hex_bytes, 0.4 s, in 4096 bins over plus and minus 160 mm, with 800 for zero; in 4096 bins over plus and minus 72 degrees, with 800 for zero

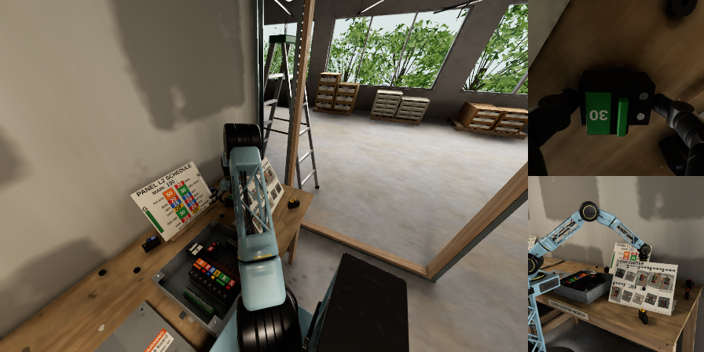R -224 791 881, -7 100 -2, -97 -7 -22, 77, tips 0 -52 176, 30 123 158, 0 48 178, -30 123 158. Base. Camera 836, 0 56 83, 100 0 0

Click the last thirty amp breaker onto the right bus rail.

800800800800800800A2C8008D07DE8007B68368006A07AB8007B6837800800800
